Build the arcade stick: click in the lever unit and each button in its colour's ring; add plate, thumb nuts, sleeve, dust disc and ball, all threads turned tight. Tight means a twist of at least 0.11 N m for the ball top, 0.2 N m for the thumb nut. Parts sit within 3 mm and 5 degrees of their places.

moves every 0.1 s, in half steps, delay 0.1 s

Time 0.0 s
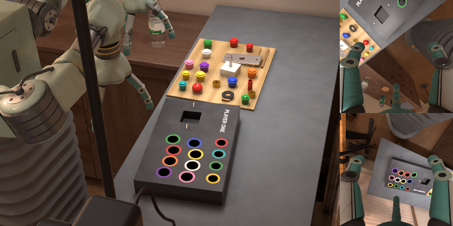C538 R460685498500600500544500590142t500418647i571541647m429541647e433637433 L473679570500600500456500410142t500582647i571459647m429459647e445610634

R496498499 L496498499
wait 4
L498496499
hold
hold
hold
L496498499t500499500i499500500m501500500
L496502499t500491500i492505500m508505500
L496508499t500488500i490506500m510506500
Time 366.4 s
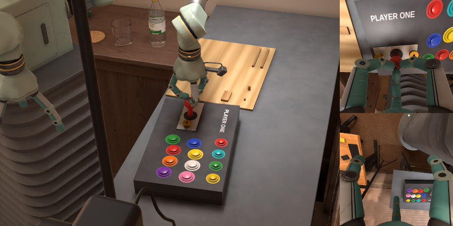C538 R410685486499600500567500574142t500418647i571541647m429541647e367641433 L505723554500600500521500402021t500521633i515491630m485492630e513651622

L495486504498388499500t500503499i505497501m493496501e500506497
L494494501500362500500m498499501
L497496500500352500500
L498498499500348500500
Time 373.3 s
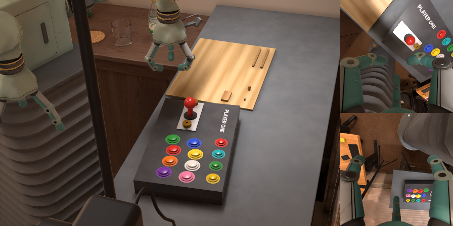C538 R410685486500600500567500574142t500418647i571541647m429541647e367641433 L492699562500600500585500448048t500532632i528484633m472484633e510643629

done
